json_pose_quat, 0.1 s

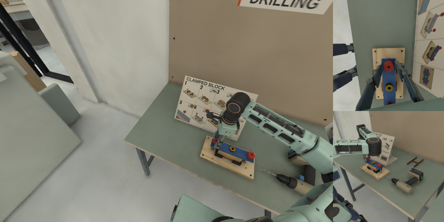R 439 87 118, 0 0 -100, 97 25 0, 46. Base. Head 26 49. Camera -9 169 773, 59 29 -75, 43 -90 0
{"arm": {"position": [0.439, 0.087, 0.118], "rotation": [0.002, -0.614, -0.789, -0.001], "gripper": 0.046}, "base": [0.000, 0.000, 0.000], "head": [0.449, 0.849]}

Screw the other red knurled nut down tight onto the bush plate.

{"arm": {"rotation": [0.002, -0.413, -0.911, -0.001]}}
